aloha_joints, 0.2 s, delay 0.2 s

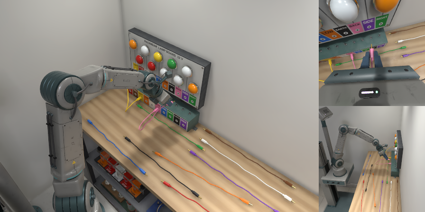R joints -50 18 -44 108 1 27 19, 617 78 181, 56 -10 -83, -17 -99 1, 12. Torso joints 454. Base. Camera -47 -486 960, 54 50 -68, 69 -72 1
[-0.867, 0.309, -0.767, 1.879, 0.023, 0.467, 0.336, 0.11, 0.454, 0.000, 0.000, 0.000]

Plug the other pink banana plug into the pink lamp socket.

[-0.613, 0.422, -0.516, 1.714, 0.202, 0.465, 0.036, 0.00, 0.454, 0.000, 0.000, 0.000]
